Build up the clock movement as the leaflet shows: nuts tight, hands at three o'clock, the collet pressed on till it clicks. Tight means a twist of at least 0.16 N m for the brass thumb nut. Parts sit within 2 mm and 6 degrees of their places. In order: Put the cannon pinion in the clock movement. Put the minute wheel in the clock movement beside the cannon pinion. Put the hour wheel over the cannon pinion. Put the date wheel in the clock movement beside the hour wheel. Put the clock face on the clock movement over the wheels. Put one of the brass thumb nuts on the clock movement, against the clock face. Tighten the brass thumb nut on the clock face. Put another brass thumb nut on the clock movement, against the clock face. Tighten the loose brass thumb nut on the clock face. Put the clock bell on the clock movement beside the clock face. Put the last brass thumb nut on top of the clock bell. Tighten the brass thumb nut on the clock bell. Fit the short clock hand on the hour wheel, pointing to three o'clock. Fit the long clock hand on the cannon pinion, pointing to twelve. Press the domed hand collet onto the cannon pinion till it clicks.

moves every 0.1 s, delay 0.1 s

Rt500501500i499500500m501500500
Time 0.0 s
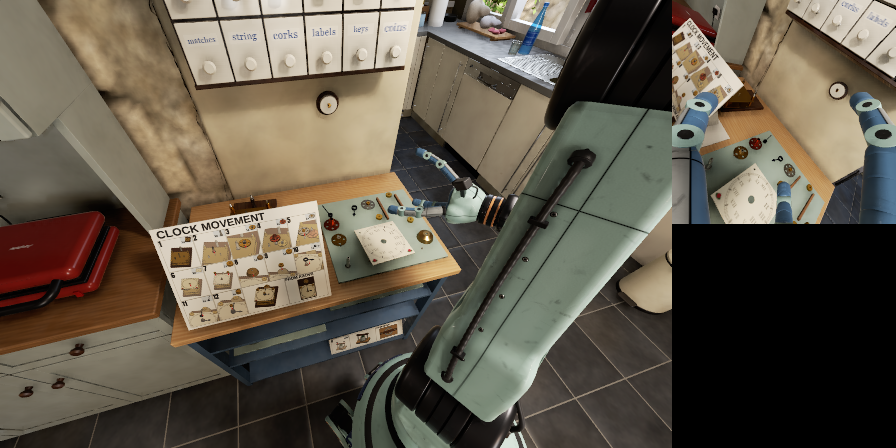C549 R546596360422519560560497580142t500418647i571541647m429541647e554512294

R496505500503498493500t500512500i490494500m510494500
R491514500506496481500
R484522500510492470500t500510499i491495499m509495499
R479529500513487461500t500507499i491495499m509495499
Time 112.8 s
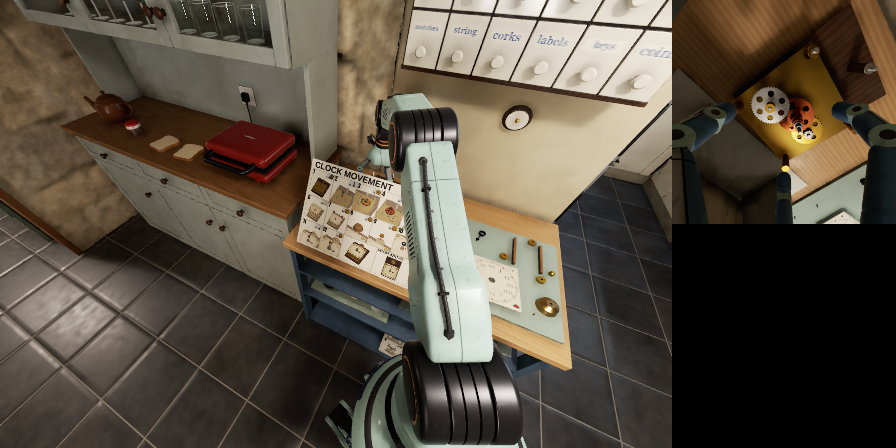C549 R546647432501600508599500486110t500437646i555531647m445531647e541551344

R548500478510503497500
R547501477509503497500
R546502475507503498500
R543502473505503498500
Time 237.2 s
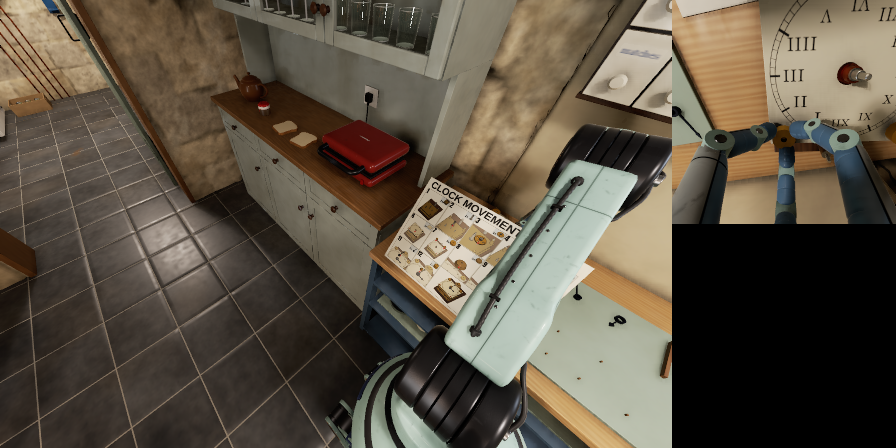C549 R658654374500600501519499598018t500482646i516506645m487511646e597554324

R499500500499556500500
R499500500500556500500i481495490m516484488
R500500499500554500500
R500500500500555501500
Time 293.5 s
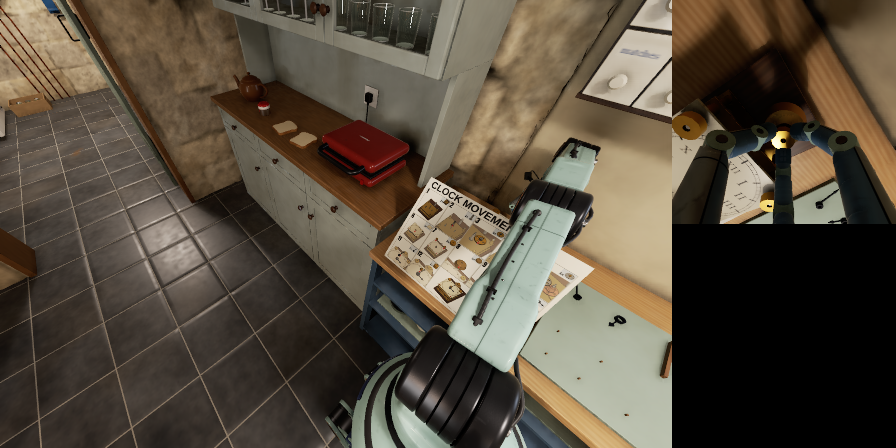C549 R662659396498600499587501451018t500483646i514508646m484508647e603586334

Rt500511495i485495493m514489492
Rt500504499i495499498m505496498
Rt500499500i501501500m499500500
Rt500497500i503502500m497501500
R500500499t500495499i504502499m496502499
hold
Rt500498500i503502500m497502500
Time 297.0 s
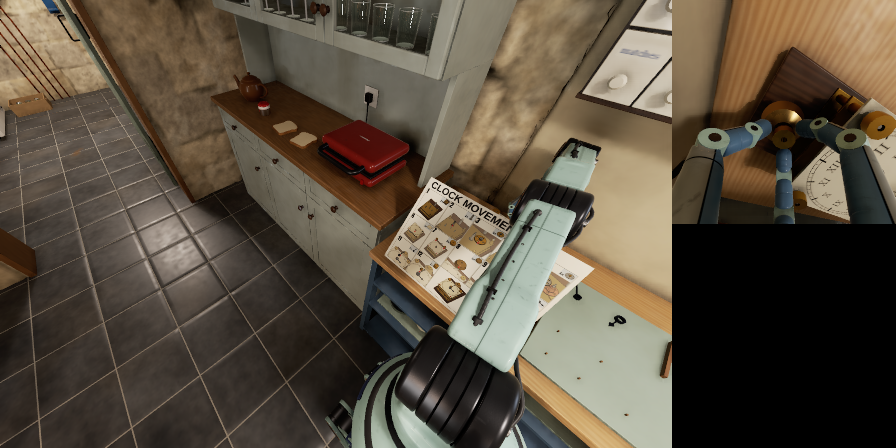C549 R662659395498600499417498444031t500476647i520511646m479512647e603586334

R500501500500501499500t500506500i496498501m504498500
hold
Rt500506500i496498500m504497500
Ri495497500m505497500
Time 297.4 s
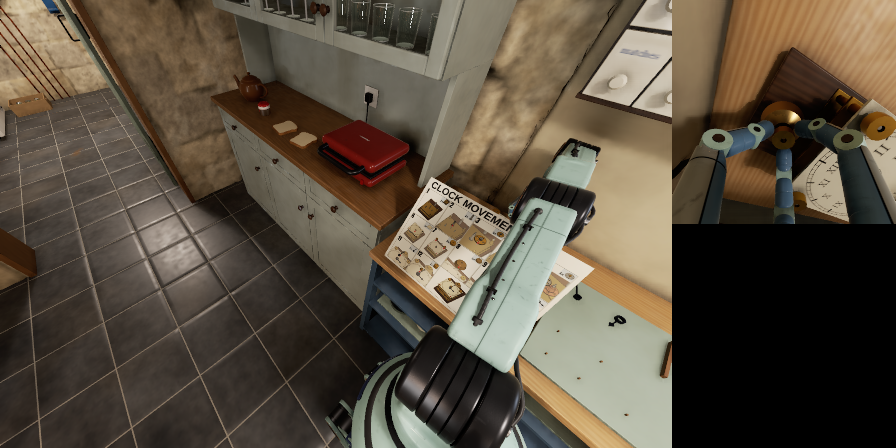C549 R662659395498600499417498444024t500481647i517510647m482510647e603585334

Rt500501500i495497500m505497500
R500499500499504500500t500503499i498499499m502499499
R500500500499524500500t500508496i492495495m508495495
R500501500499544499500t500515493i485492490m515491490
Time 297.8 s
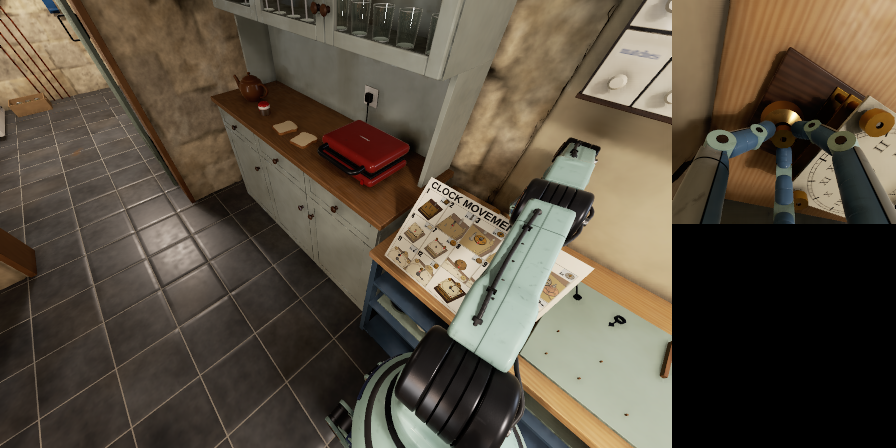C549 R662659395498600499409498459020t500482647i516508647m484510647e603586334

R500500500499553499500t500517491i480489487m519488488
R500499500499556499500i481490488
R500499499498556500500m518489490
R500499499498555500500
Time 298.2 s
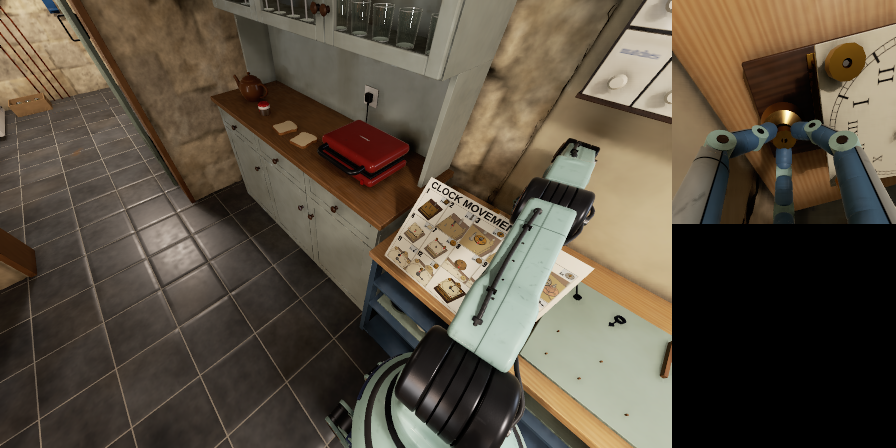C549 R662659395498600499408499539018t500483646i514508646m485508646e603586334

R500499500499555499500
R500499500499555499500
R500499500499555499500
R500499500498556499500
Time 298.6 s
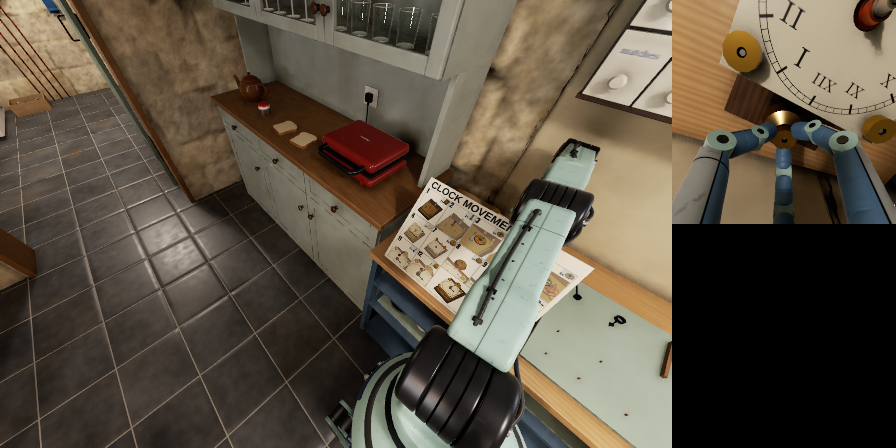C549 R662660395499600499468500595018t500483646i515508646m485508646e603586334

R500499500498556500500
R500499500499556499500
R499499499499556499500
R499499500499556499500
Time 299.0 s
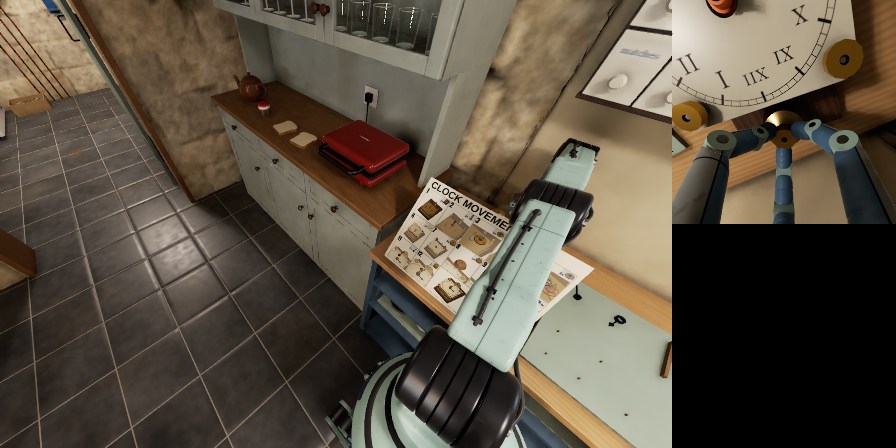C549 R662660395499600499551502586018t500483646i515508646m485508646e603585334

R500499500499555500500
R500499500499555500500
R500499500498556499500
R500499500498555499500
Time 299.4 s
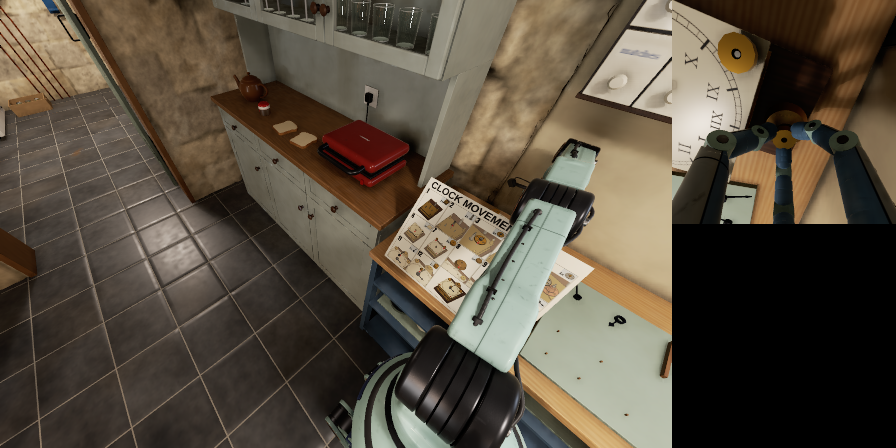C549 R662660395498600499598502519018t500483646i515508646m485508646e603586334

R500499500499555499500
R500499500499552499500
R500499500499531500500
R500499500500511500500
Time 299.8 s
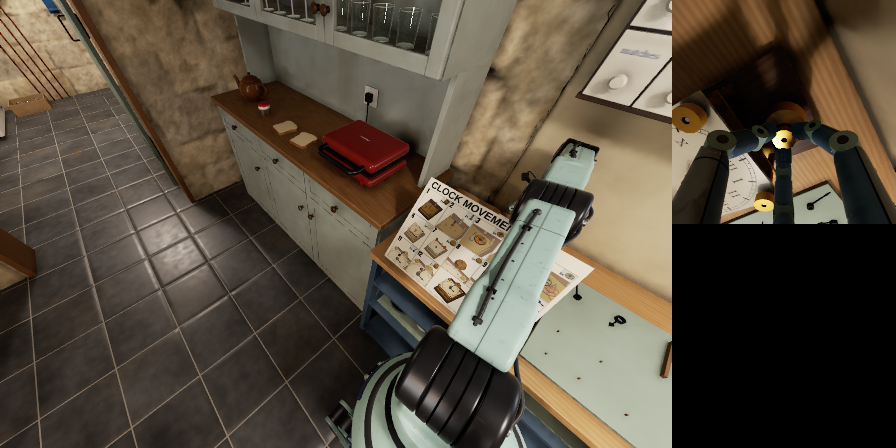C549 R662660395498600499588501453018t500483646i515508646m485508646e603587334

Rt500513494i484491490m515492491
Rt500511495i487492493m513494493
Ri486492493
hold
R500499499
hold
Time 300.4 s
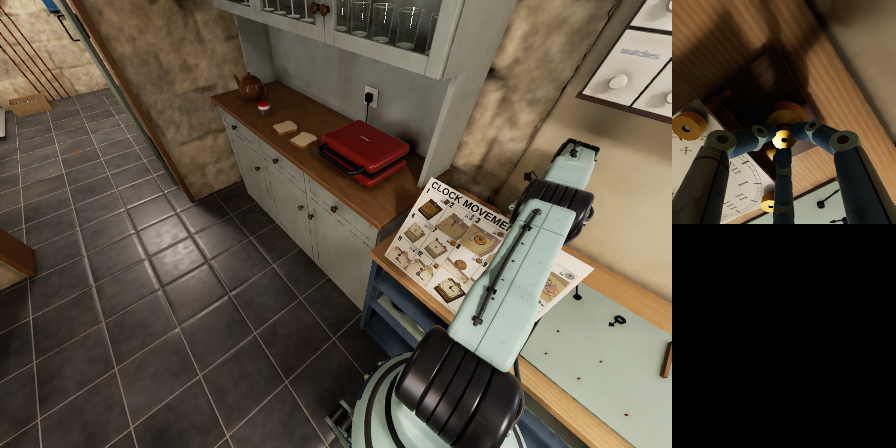C549 R662660395498600499587501451018t500483646i515508646m485508646e603585334

hold
Rt500508496i489494494m510495495
Rt500503499i496498499m503498499
Rt500499500i501501500m499501500
Rt500497500i503502500m497502500
Rt500495500i504503500m496503500
R500499500t500495500i504503500m496503500
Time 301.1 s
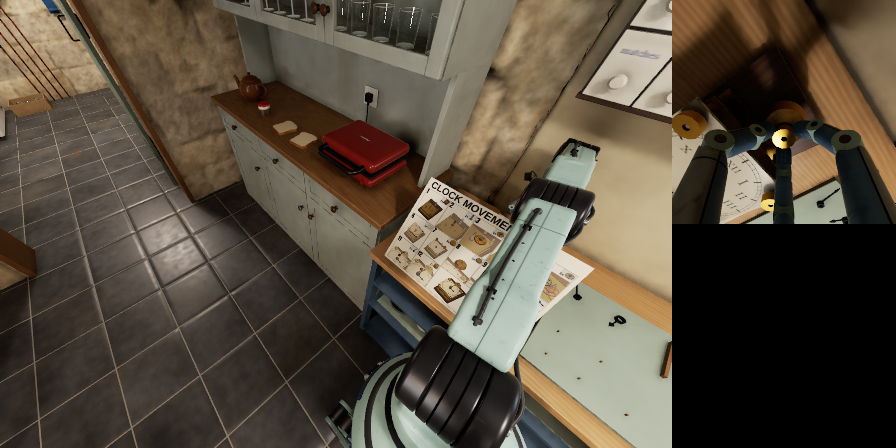C549 R662659395498600499587501451025t500479647i518510647m482510646e603585334

Rt500497500m497502500
Ri501501500
R500500500500499500500
R500499500500493500500
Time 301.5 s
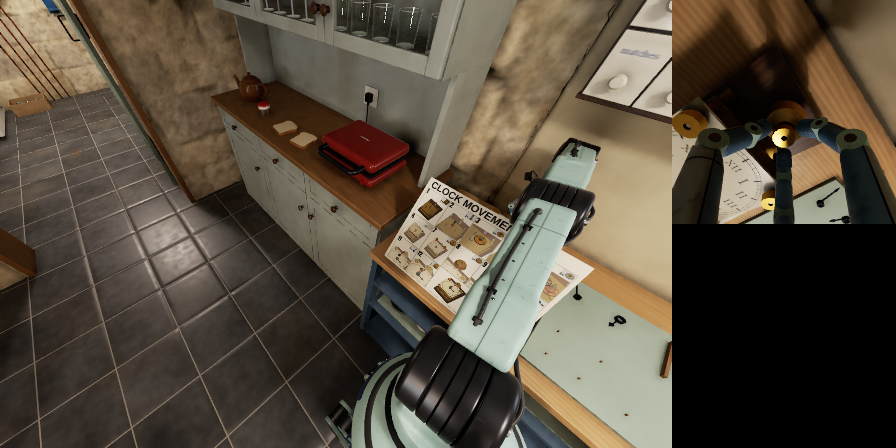C549 R662659395498600499587501451031t500476647i521512647m479512646e603585334

R500498500500484500500
R500497500501468501500
R500496500501454501500
R500496500501448501500
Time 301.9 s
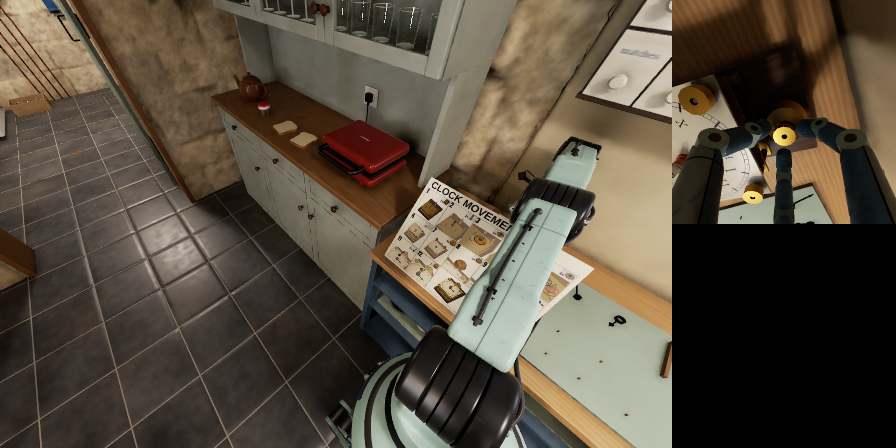C549 R662658395498600499600502496032t500476647i521512647m479512646e603585334

R500496500501447501500
R500496500502446501500
R500496500502446501500
R500498500501446501500
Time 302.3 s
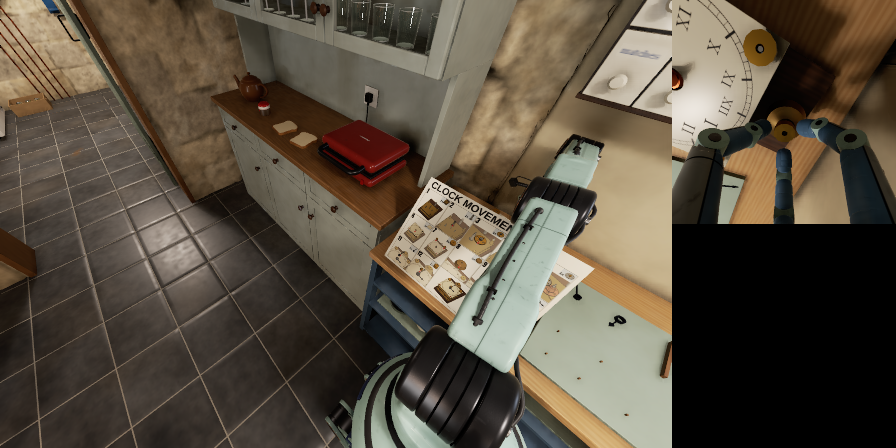C549 R662656395498600499572502570032t500476647i521512647m479512646e603584334

R500500500501446500500
R499500500501447500500
R499499500501447501500
R500500500501445501500
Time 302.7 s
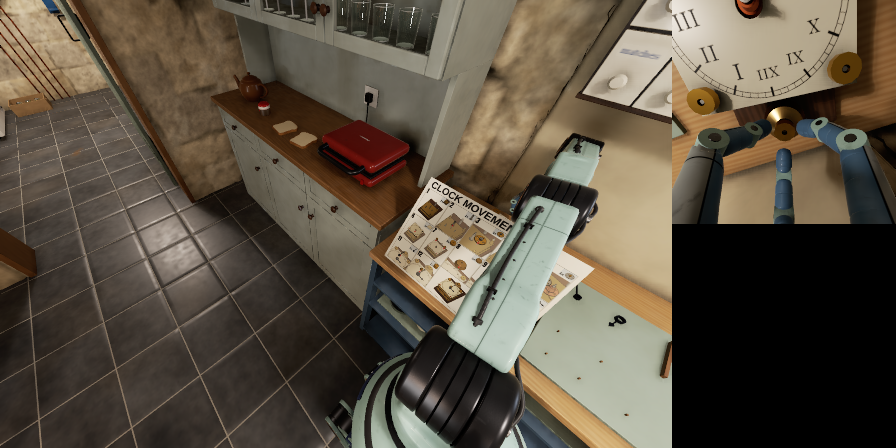C549 R662656395499600499498501600032t500476647i521512647m479512646e603584334

R501501500501446501500
R500500500501446501500
R500501500501446501500
R500502500502446501500
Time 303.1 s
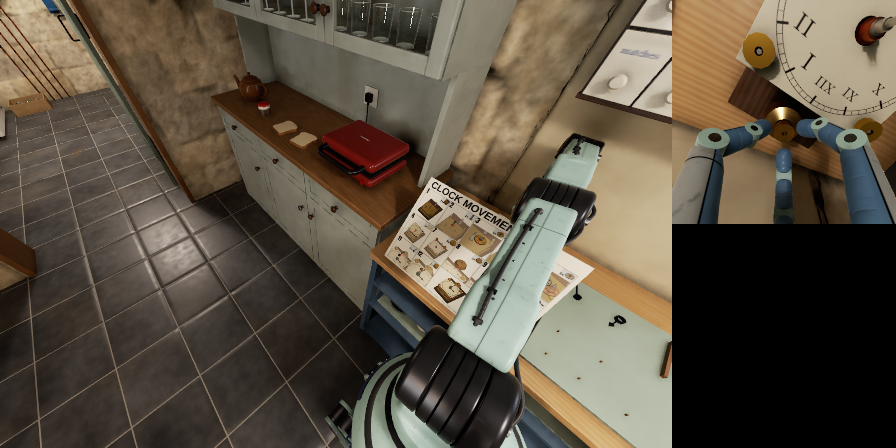C549 R662656395498600499425500566032t500476647i521512647m479512646e603585334

R500504500502446501500
R500504500501446500500
R500505500501447500500
R500505500502447501500
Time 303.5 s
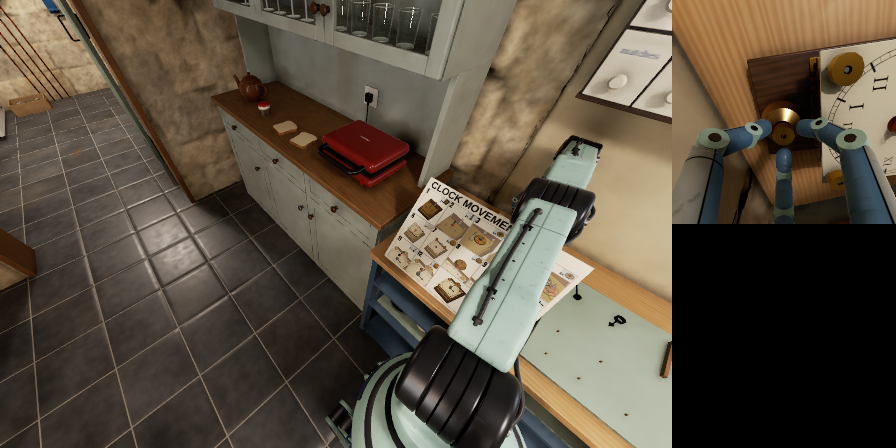C549 R662658395498600499401498489032t500476647i521512647m479512646e603585334

R500504500501451501500
R500502500501470500500
R500501500501489500500
R500500500500498500500
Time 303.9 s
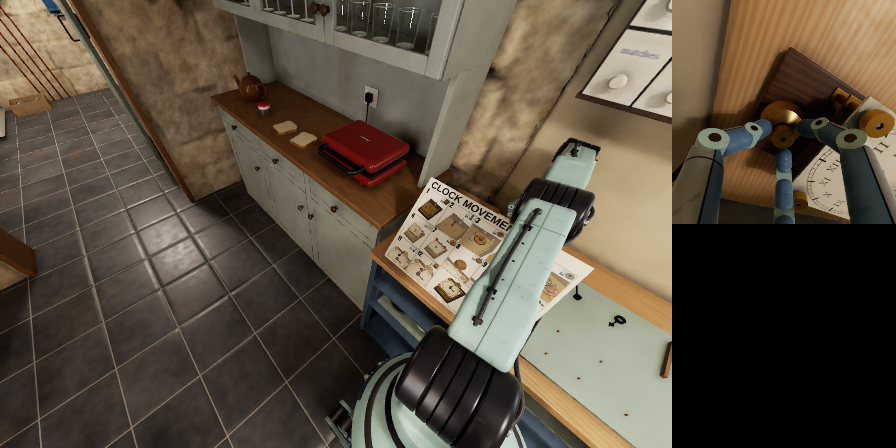C549 R662659395498600499417498445032t500476647i521512647m479512646e603585334

hold
hold
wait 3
R500501500
hold
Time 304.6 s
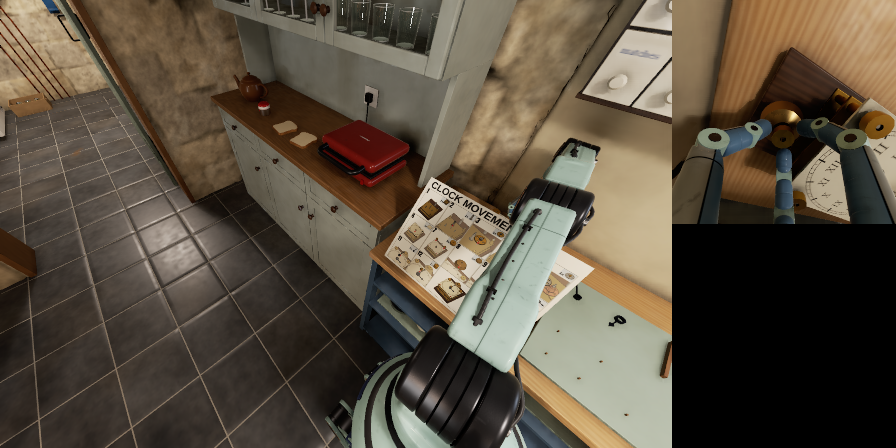C549 R662659395498600499417498445032t500476647i521512647m479512646e603586334

hold
hold
R501499500t500506500i495497500m504498500
hold
Rt500506500m504498500
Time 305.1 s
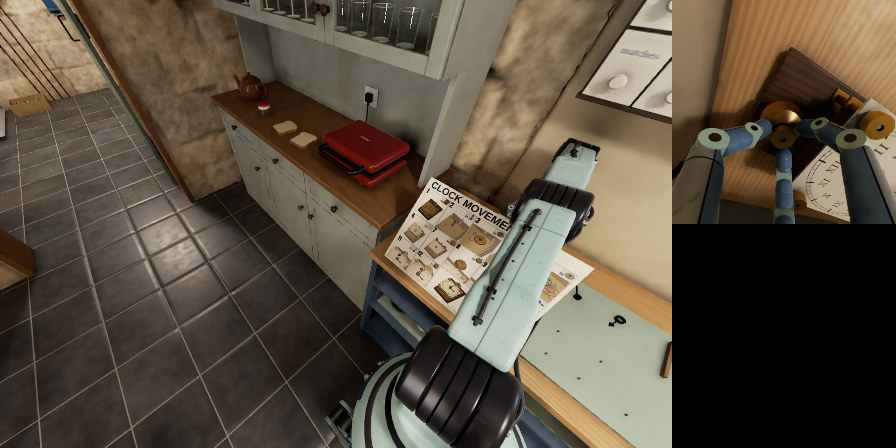C549 R662659395498600499417498445027t500479647i519511647m481511647e603586334

Rt500506500i495497500m504498500
Rt500501500i495497500m504497500
R500500500500503500500t500504498i496497498m503498498
R500501500500523500500t500509495i489494493m510494494
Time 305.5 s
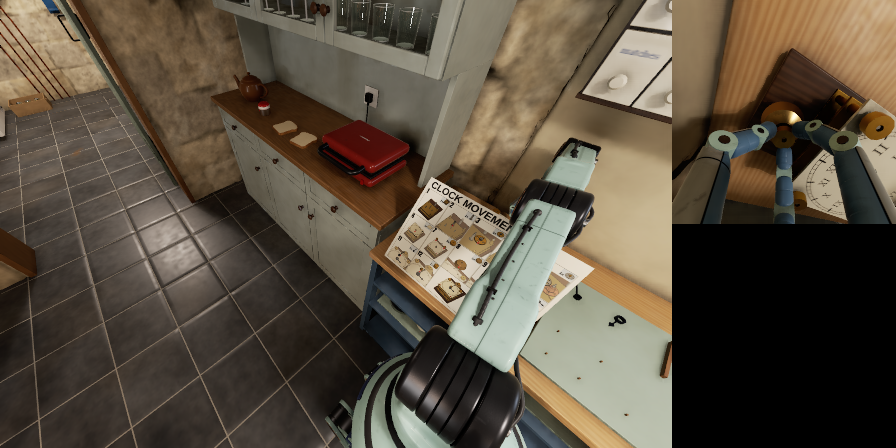C549 R662659395498600499416498445021t500482648i515509648m483510647e603586334

R500501500499544500500t500515492i483490489m517490490
R500500500498553499500t500516492i481490488m518488489
R500500500498555499500
R500500500499556499500
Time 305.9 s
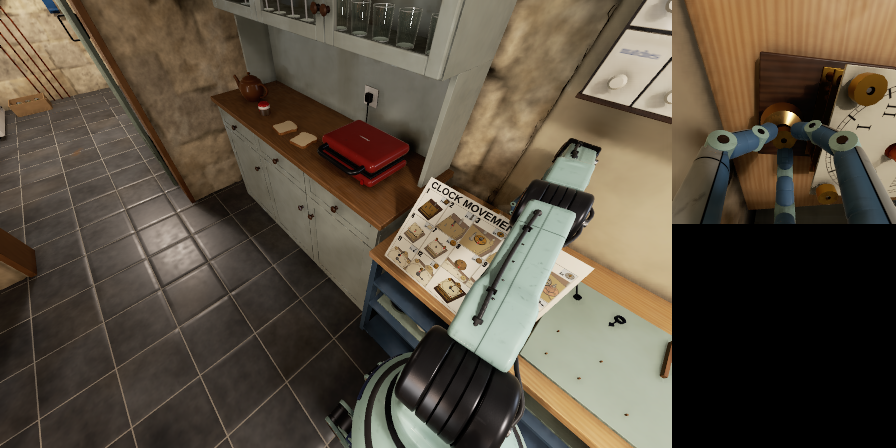C549 R662659395498600499400498507018t500484646i515509646m485510646e603586334

R500500500499555499500
R501499500499556499500m516487490
R501499500499555500500
R501500500498555500500
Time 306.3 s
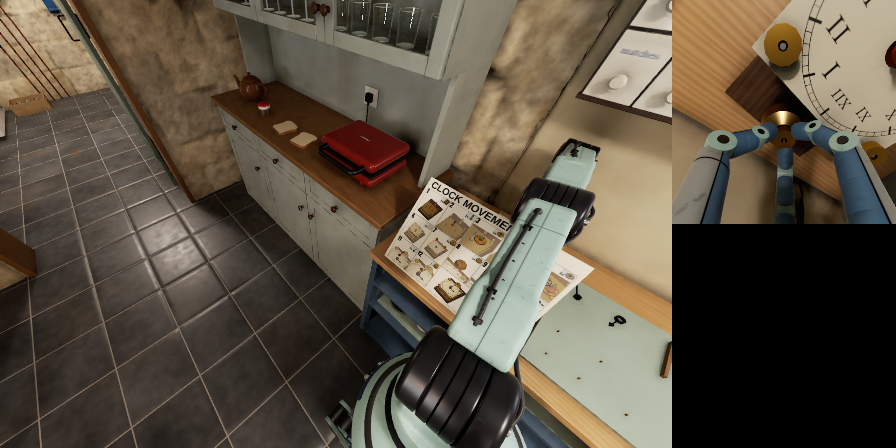C549 R662659395498600499440500580018t500484646i515509646m486510646e603585334

R501500500498554499500
R501500500499556499500
R501500500499556499500
R501500499498555499500
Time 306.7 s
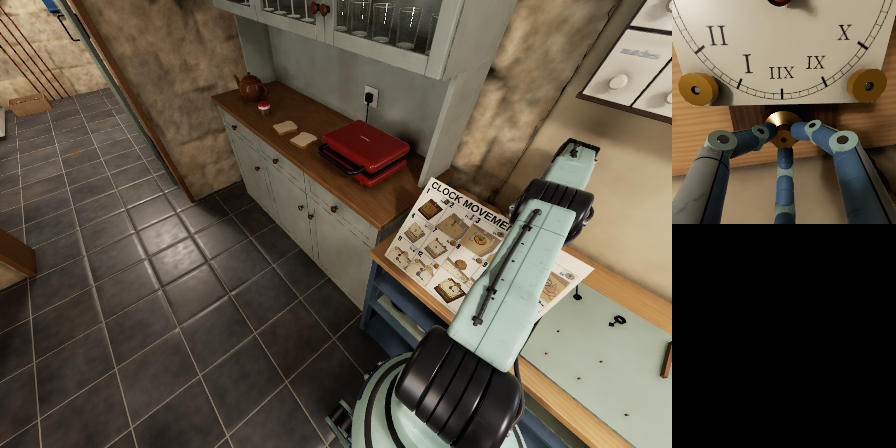C549 R662659395498600499520501598018t500483646i515508646m486510646e603586334

R501500499498555500500m514487491
R501500499499555500500
R501500499499556499500
R501500499498555499500
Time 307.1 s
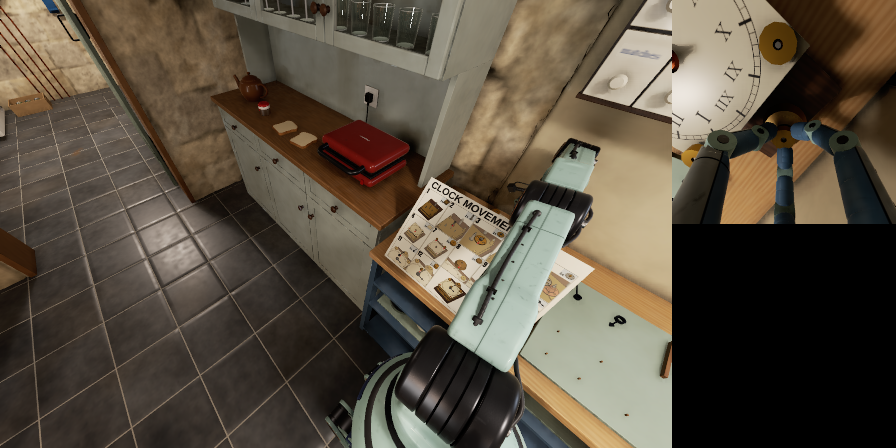C549 R662659395498600499586502551018t500483647i515508646m486510646e603586334

R501500499498556499500
R500500499499555499500
R500500499499551499500
R500500499499532500500
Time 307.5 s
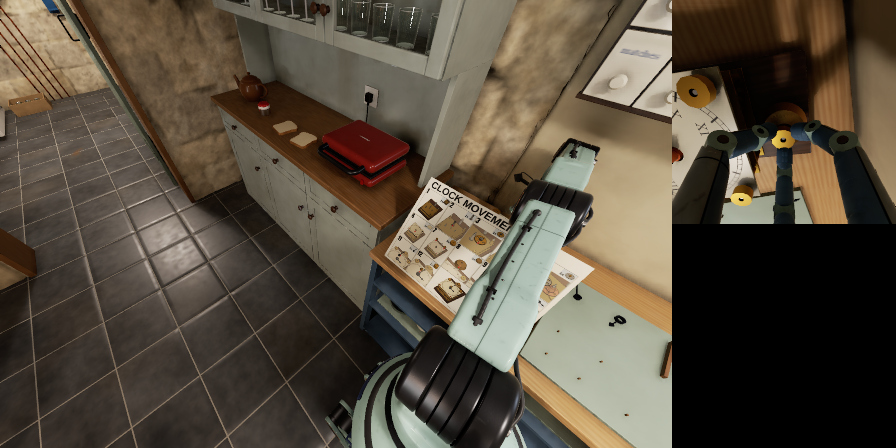C549 R662659395499600499595501470018t500483647i514508646m485509646e603586334

R500500499500511500500
R500500499500502500500
hold
Rm514486491
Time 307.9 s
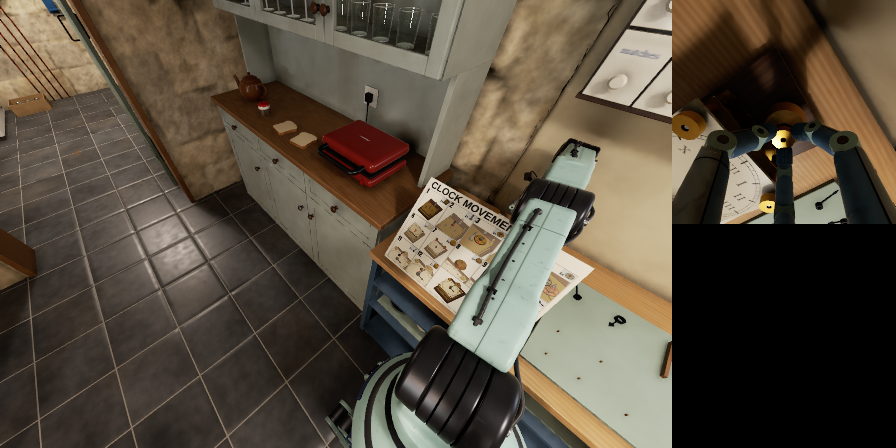C549 R662659395498600499588501452018t500483647i514508646m485509646e603586334

Rt500512494i487492492m511490493
Rt500504498i495497498m504496498
Rt500499500i501500500m499501500
Rt500497500i502502500m497502500
Rt500496500i504503500m496503500
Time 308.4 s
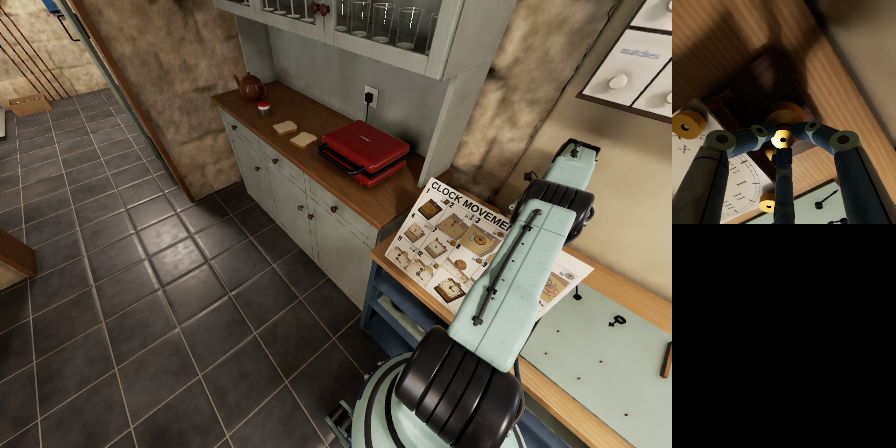C549 R662659395498600499588501452021t500481647i516509646m484510646e603586334

hold
Rm499501500
Rt500498500m499500500
R500499500500499500500i501500500
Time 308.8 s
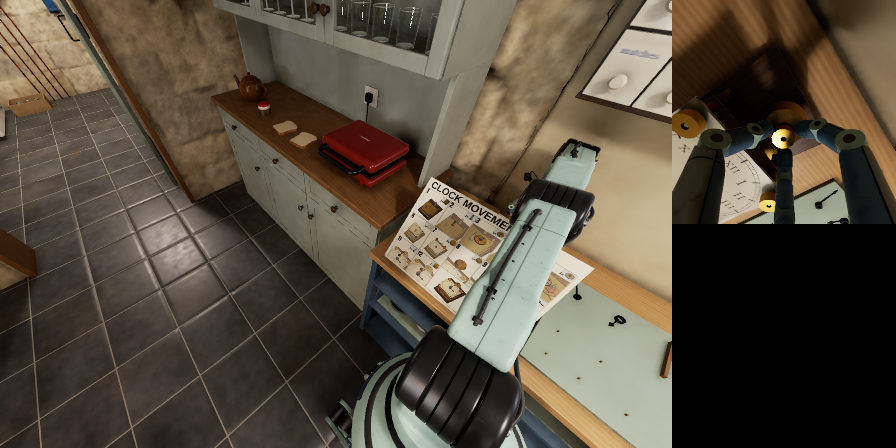C549 R662659395498600499588501452029t500477647i519511646m481512646e603586334

R500499500500493500500m499500500
R500498500500484500500
R500497500501469501500m499500501
R500496500501454501500
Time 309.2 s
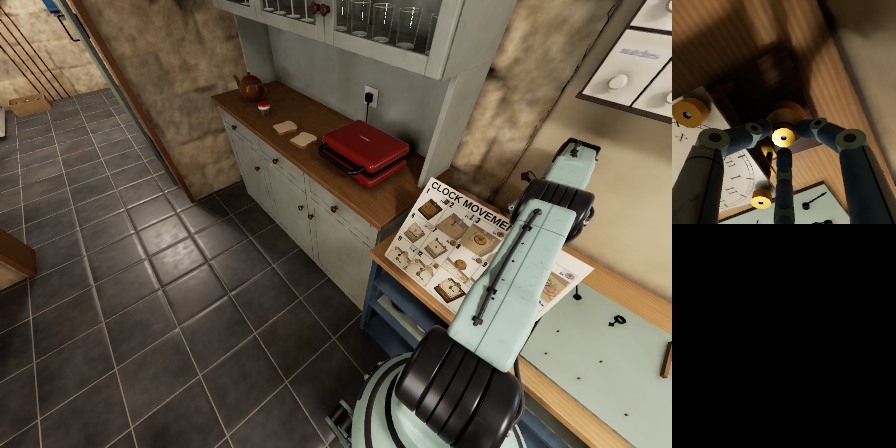C549 R662659395498600499597502477030t500476647i520511646m480512646e603586334

R500496500501447501500i501501500
R500496500501446501500
R500496500502446501500
R500496500502447501500
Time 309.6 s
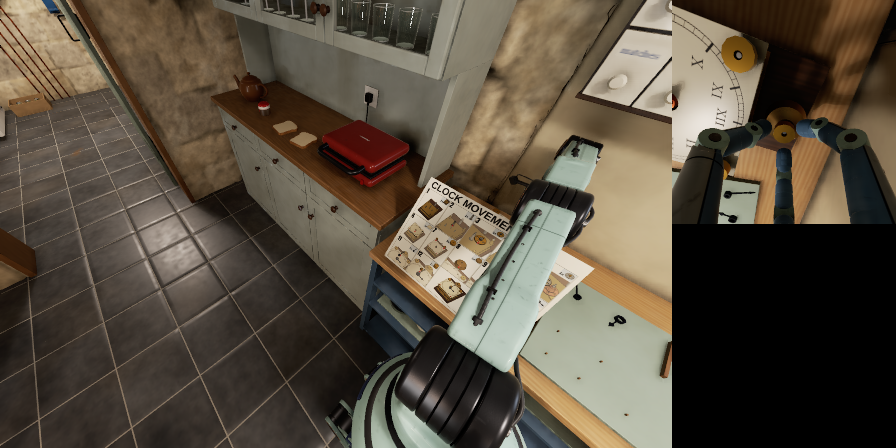C549 R662657395498600499584502554031t500476647i521512646m480512647e603586334

R500498500501446500500
R500500500501446500500
R500500500501445501500
R500499500501447501500
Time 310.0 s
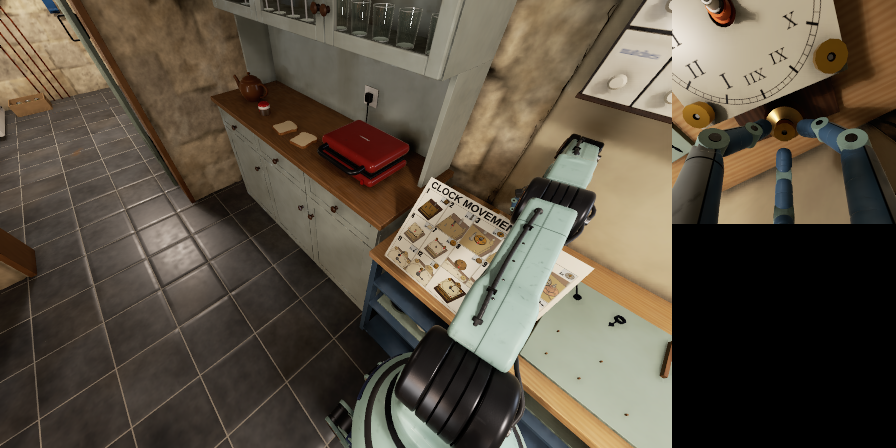C549 R662656395498600499516501599031t500476647i521512646m480512647e603586334

R500500500502447501500
R500500500502446501500
R500500500501448500500
R500501500501447500500
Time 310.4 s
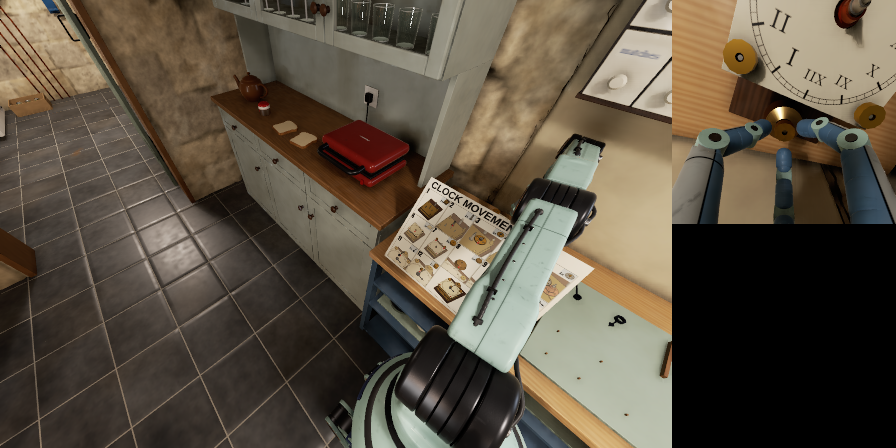C549 R662656395498600499439500579031t500476647i521512646m480512647e603585334

R499502500501446501500
R500504500501447501500
R500505500502446501500
R500505500502447500500
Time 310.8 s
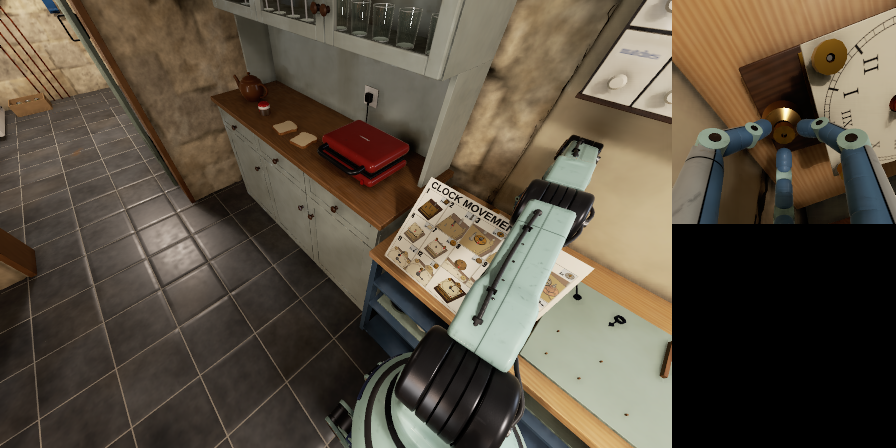C549 R662658395498600499400498510031t500476647i521512646m480512647e603586334

R500504500502446500500
R500504500501450501500
R501503500500470500500
R500502500500490500500
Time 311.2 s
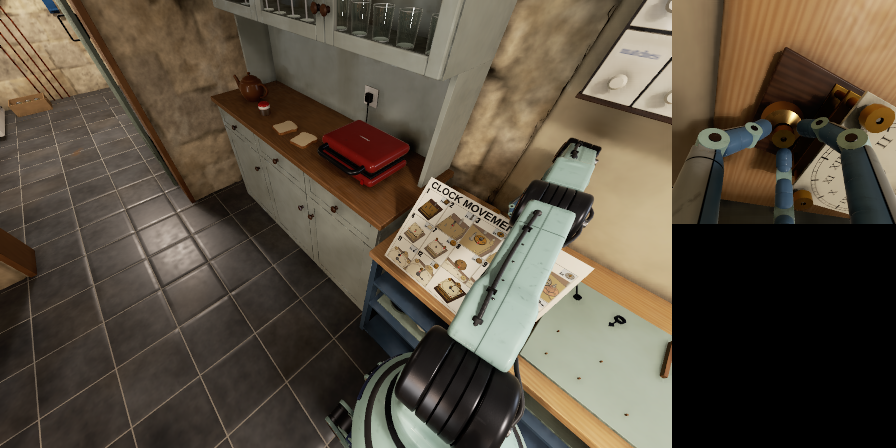C549 R662659395498600499416498446031t500476647i521512646m480512647e603587334

hold
R500500500
hold
hold
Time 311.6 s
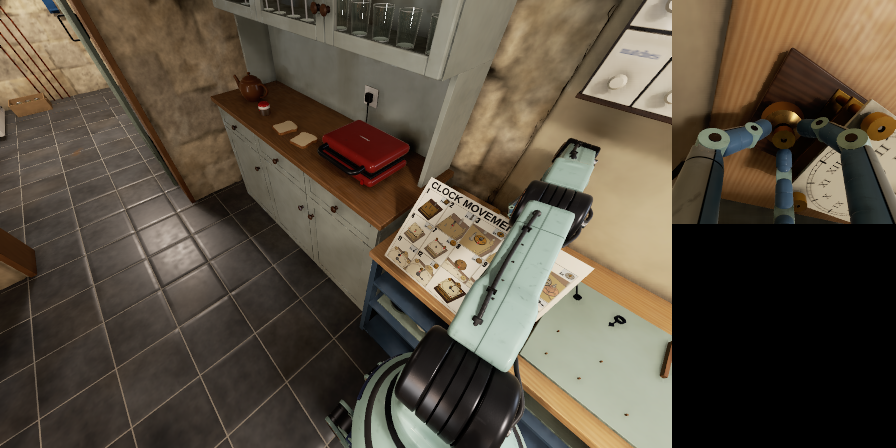C549 R662659395498600499417498444031t500476647i521512646m480512647e603587334

Rt500506500i496498500m505497500
hold
R500499500t500506500m505497500
Rt500506499i496497500m505497499
Rt500501499i496498500m501499499
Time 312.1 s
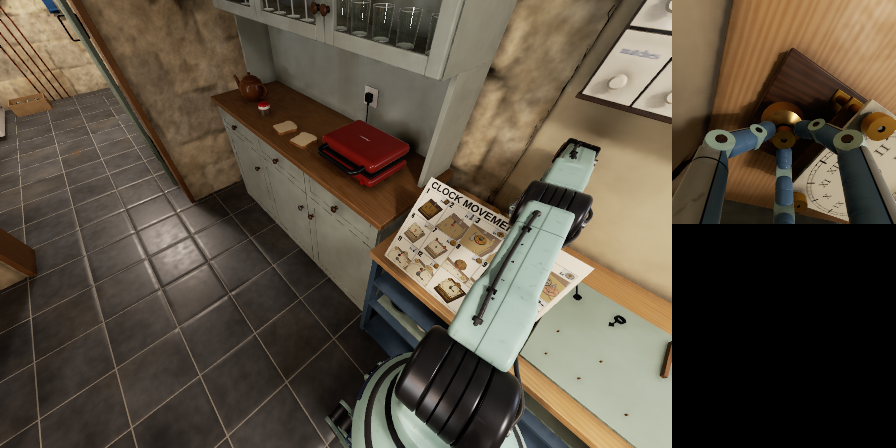C549 R662659395498600499417498445023t500481647i517510646m483510648e603587334

R500500499500503500500i496498500
R500500499500523500500t500505498i497498498m506497497
R500500500499544499500t500511496i491495495m513492494
R500500501499554499500t500514494i487493492m518489491
